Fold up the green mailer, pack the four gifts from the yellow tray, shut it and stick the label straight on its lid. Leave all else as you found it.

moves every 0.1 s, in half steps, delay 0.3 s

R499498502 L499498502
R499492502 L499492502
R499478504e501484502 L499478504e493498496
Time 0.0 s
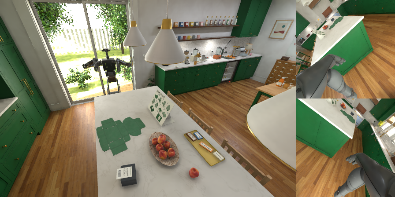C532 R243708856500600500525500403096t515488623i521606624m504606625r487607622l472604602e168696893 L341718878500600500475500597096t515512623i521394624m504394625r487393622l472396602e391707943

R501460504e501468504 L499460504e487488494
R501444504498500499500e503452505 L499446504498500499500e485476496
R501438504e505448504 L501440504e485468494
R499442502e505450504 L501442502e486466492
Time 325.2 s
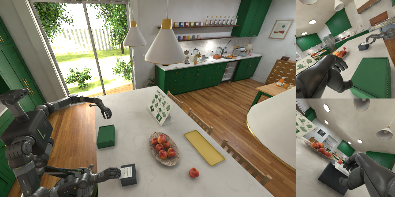C532 R437745371577562518560421514030t515524625i521570625m504569625r488571621l472573609e312744335 L384720502523587457423543547040t515480624i521426625m504426625r488425622l473423609e281688554

Rt500505500i500495500m500495500r500496500l500495500
Rt500505500i500496500m500495500r500496500l500495500
Rt500505500i500495500m500495500r500496500l500494500
Rt500505500i500495500m500495500r500496500l500494500
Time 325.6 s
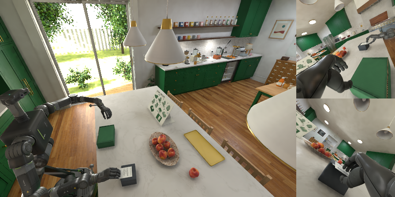C532 R437745371577562518560421514020t515530625i521565625m504563625r487567621l472568609e312744335 L384720502523587456423543547040t515480624i521426625m504426625r488425622l473423609e281688554

Rt500505500i500495500m500495500r500496500l500494500
Rt500505500i500495500m500495500r500496500l500494500
Rt500507499i500495500m500500499r500496500l500494500
Rt500502499i500495500r500496500l500495500
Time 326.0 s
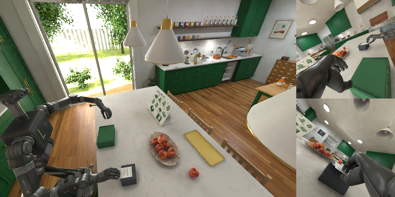C532 R437745371577562518560421514008t515536625i521559625m504558626r487562621l472561610e312744335 L384720502523587456423543547040t515480624i521426625m504426625r488425622l473423609e281688554

Rt500505498i500498499m500496498r500494500l500496500
Rt500510497i499495498m500495499r500492500
Ri499496498r500494500
Rr500498500
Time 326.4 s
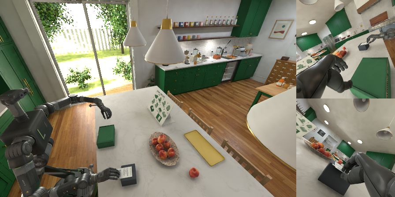C532 R436745371577562518560421514004t515538625i521556626m504557625r487557621l472554610e312744335 L384720502523587456423543547040t515480624i521426625m504426625r488425622l473423609e281688554

Rt501509497m500495498r501497499
Rt501509497i500495498r501496498
Rt501510497i500494498
Rt501511497m500494498
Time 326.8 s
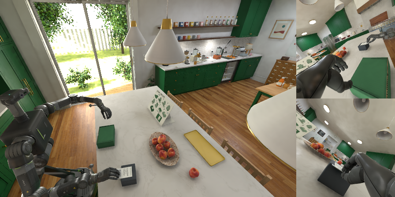C532 R436744371577561518560421514001t515540625i521556625m504556626r487553622l472552610e312744335 L384720502523587456423544547040t515480624i521426625m504426625r488425622l473423609e281688554

Rt502512496i500493497m500494497
hold
Rt502513495i499492497m500493497
hold
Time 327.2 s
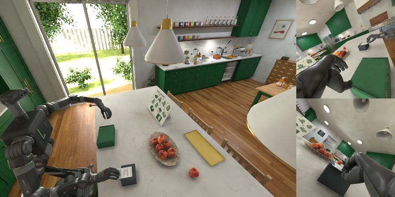C532 R436744371577561518559421514000t515541625i521555625m504556626r487553622l472552610e312744335 L384720502523587456423544547040t515480624i521426625m504426625r488425622l473423609e281688554

hold
hold
hold
hold
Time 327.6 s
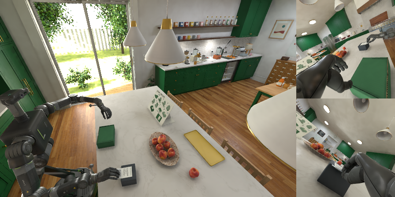C532 R436744371577561518559421514000t515542624i520555625m503556626r487553622l472552610e312744335 L384720502523587456423544547040t515480624i521426625m504426625r488425622l473423609e281688554

R501500498
R500490500
R498480499
R498474499
R496462499
R496448499
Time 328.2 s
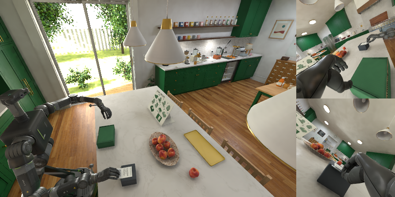C532 R437743371577561518560421514000t515542624i520555625m503555626r487552622l472552610e312744335 L384720502523587456423543547040t515480624i521426625m504426625r488425622l473423609e281688554

R496438499t501510497m501495497
R498436499
R500438500
R499436502
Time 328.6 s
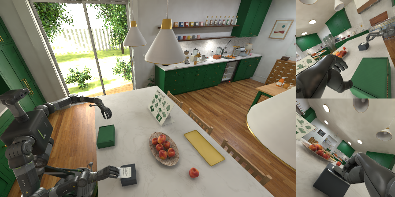C532 R437737371577562518560421514000t515543623i520554625m503553625r488549621l472552610e313742333 L384720502523587456423543547040t515480624i521426625m504426625r488425622l473423609e281688554

R498450501
R496470499
hold
hold
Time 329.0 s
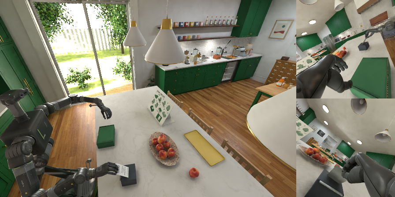C532 R437727371576562518560421514000t515543624i520555625m504553625r488549621l472552610e317739330 L384720502523587457423543547040t515480624i521426625m504426625r488425622l473423609e281688554

hold
R486468506 L499498498t500497500i500503500m500502500r500503500l500503500
R473442515502500499500 L499498496t500498500i500501500m500501500r500504500l500504500
R453438541505502495500 L498498493t500492499i500504500m500502500l500504500
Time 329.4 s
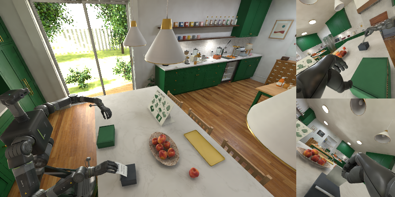C532 R437722371577562518560421514000t515543624i520555625m504553625r488549621l472552610e318738329 L384720502523587457423543547040t515480624i521426625m504426625r488425622l473423609e281688554

R439464568508504494500t500509497m500495497 L498498493500502500500t500498500m500503500
R433484589508504494500 L498498493t500494499i500504500m500502500
R434494594508504492500 L500498494t500501500i500501500
R434500594510504493500 L500498494t500496500i500503500m500501500
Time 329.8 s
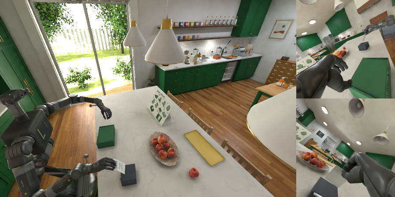C532 R433715374577561518560421513000t515543624i520555625m504553625r488549621l472552610e318738330 L385720501523587457423543547035t515478624i521428625m504427625r488429622l473427609e281688553

R432504593510504493500 L500498494500502500500t499503501i500499500
R432502593510504493500e448546610 L498496493i500499500
R434502596510504493500e449534592 L498496493
R434504596510504493500e454522568 L498498491t500501500
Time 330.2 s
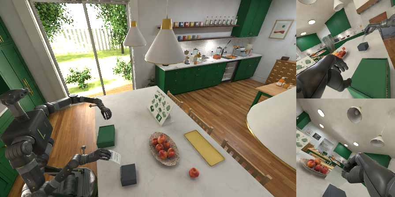C532 R420713392581556520556417506000t515543624i520555625m504553625r488549621l472552610e312751349 L385720500522587456424543548029t515474624i521431625m504429625r488429621l473427609e282688553

R434504594510504493500e456514552 L500498492501502498500
R435504592510504493500e460510547 L501498490
R435504592510504493500e465506544 L501498490
R437504592508504492500e473502536 L499498489
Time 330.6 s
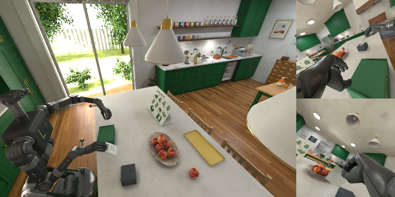C532 R408714410584551521552415499000t515543624i520555625m504553625r488549621l472552610e302758367 L385720499522587456424543548031t515476625i521430625m504430625r488429621l473427609e283688553

R438504595508504494500e488500528 L498498491
R440508595508504494500e508498523 L500496492500502500500
R446512597507502496500e528496518 L501498490
R454516599e546494521 L501498490
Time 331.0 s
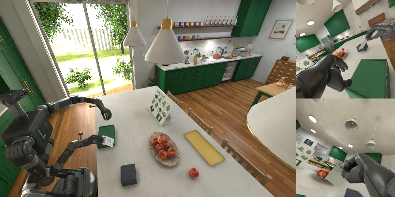C532 R396715428587545521548413491000t515543624i520555625m504553625r488549621l472552610e295760376 L385720498522587456425544549031t515476625i521430625m504430625r488429621l473427609e283689552

R459520601502500499500e561488527 L501498490
R463524602e564484539 L501498490500502500500
R467524597e542484549 L501498490
R478514562500500500500
